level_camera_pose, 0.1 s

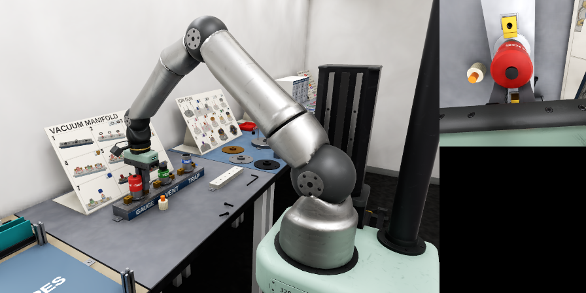R -254 424 884, 0 100 0, -85 0 52, 13. Base. Camera 494, 0 31 95, 100 1 0
R437606471500600500415500552013 B500500500

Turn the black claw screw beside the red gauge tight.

R438606474500600500415500553012
